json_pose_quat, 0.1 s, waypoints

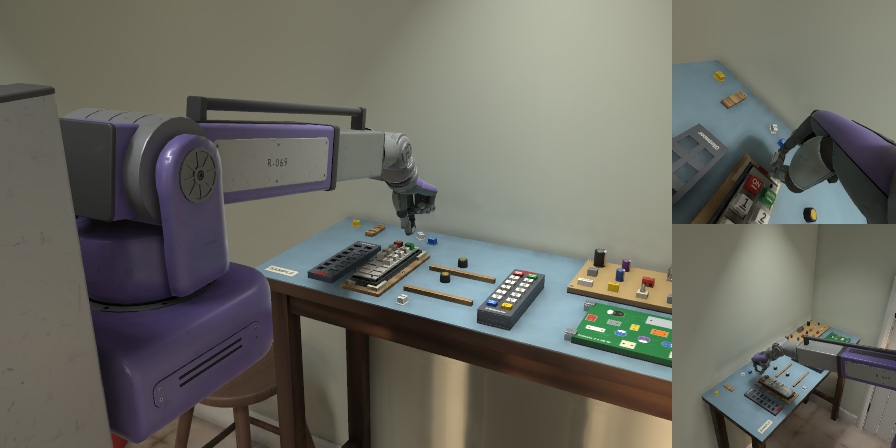R 797 65 61, 8 -3 -100, 99 10 8, 0, tips 15 37 122, 16 63 122, 7 32 74, -8 28 67, -17 30 58. Base. Camera -411 -571 559, 78 53 -34, 55 -83 -3
{"arm": {"position": [0.797, 0.065, 0.061], "rotation": [0.038, 0.672, 0.739, 0.016], "gripper": 0.000, "thumb": [0.015, 0.037, 0.122], "index": [0.016, 0.063, 0.122], "middle": [0.007, 0.032, 0.074], "ring": [-0.008, 0.028, 0.067], "little": [-0.017, 0.030, 0.058]}, "base": [0.000, 0.000, 0.000]}

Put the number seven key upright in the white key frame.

{"arm": {"position": [0.766, 0.073, 0.057], "rotation": [0.075, 0.799, 0.596, 0.013], "thumb": [0.016, 0.048, 0.117], "index": [0.017, 0.051, 0.119], "middle": [0.007, 0.031, 0.071], "ring": [-0.008, 0.028, 0.064], "little": [-0.017, 0.031, 0.057]}, "base": [0.000, 0.000, -0.001]}
